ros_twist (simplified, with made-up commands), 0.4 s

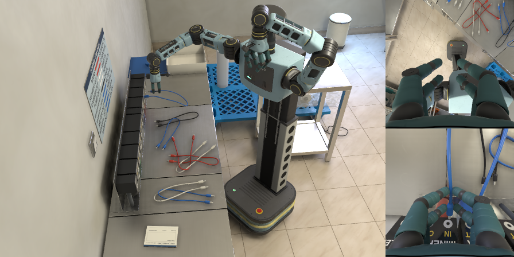R 387 -586 1024, 4 -3 -100, 55 83 0, 2, tips 19 -7 132, 19 11 132, -19 13 130, -19 -12 130. L 315 154 1501, 0 0 -100, 0 -100 0, 26, tips 19 21 131, 19 -21 131, -19 -21 131, -19 21 131. Base. Camera 1325 1016 2325, -45 -60 -67, -77 64 -6

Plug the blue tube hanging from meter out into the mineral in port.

right_twist: {linear: {x: 0.011, y: -0.012, z: 0.003}, angular: {x: 0.01, y: 0.02, z: 0.00}}
right_gripper: {position: 0.000}
right_thumb: {thumb_x: 0.000, thumb_y: 0.013, thumb_z: -0.013}
right_index: {index_x: 0.000, index_y: -0.021, index_z: -0.019}
right_middle: {middle_x: 0.000, middle_y: -0.023, middle_z: -0.018}
right_ring: {ring_x: 0.000, ring_y: 0.022, ring_z: -0.016}
left_twist: {linear: {x: 0.000, y: 0.000, z: 0.000}, angular: {x: 0.00, y: 0.00, z: 0.00}}
left_gripper: {position: 0.026}
left_thumb: {thumb_x: 0.000, thumb_y: 0.000, thumb_z: 0.000}
left_index: {index_x: 0.000, index_y: 0.000, index_z: 0.000}
left_middle: {middle_x: 0.000, middle_y: 0.000, middle_z: 0.000}
left_ring: {ring_x: 0.000, ring_y: 0.000, ring_z: 0.000}
cmd_vel: {linear: {x: 0.000, y: 0.000}, angular: {z: 0.000}}
